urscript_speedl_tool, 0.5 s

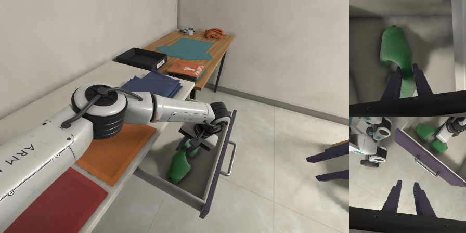R 342 321 143, -30 94 16, 0 -17 99, 31. L 33 529 316, -36 93 10, -83 -37 42, 28. Base. Head 0 46. Camera 1284, 0 72 70, 100 0 0

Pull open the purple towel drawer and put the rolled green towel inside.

speedl(in_tool([0.000, 0.000, 0.000, 0.00, 0.00, 0.00]), a=5) # right
rq_move(194) # right
speedl(in_tool([-0.003, -0.074, 0.040, 0.29, 0.01, 0.02]), a=5) # left
rq_move(200) # left
set_base([0.000, 0.000, 0.000])
set_head([0.00, 0.00])
